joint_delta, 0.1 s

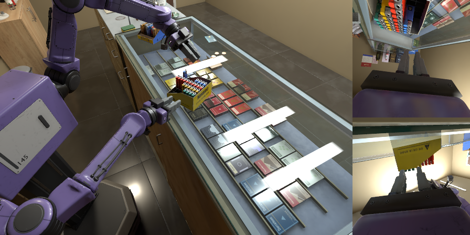R joints 82 -6 90 78 32 22 -139, 487 334 76, 33 91 -24, -94 34 0, 30. L joints 167 16 -45 98 80 -65 -86, 522 514 173, 76 -27 -58, 34 94 0, 16. Torso joints 757. Camera 713 -196 610, -26 63 -74, 94 33 -5

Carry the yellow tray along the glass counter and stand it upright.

done
